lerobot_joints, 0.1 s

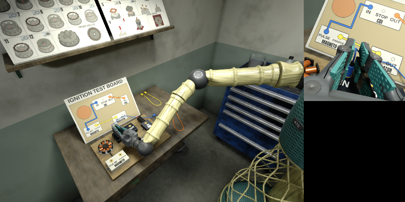R joints 84 10 60 65 9 85 121, 1051 -84 96, 85 -53 -5, -53 -85 0, 11. Torso joints 733. Camera 735 532 803, 12 -79 -61, -99 -12 -3
{"j1.pos": 83.8, "j2.pos": 9.8, "j3.pos": 60.1, "j4.pos": 64.7, "j5.pos": 8.8, "j6.pos": 85.4, "j7.pos": 120.6, "grip.pos": 10, "t1.pos": 733.4}

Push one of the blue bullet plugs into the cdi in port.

{"j1.pos": 83.9, "j2.pos": 9.9, "j3.pos": 60.2, "j4.pos": 64.8, "j5.pos": 9.1, "j6.pos": 85.2, "j7.pos": 120.3, "grip.pos": 19, "t1.pos": 733.3}
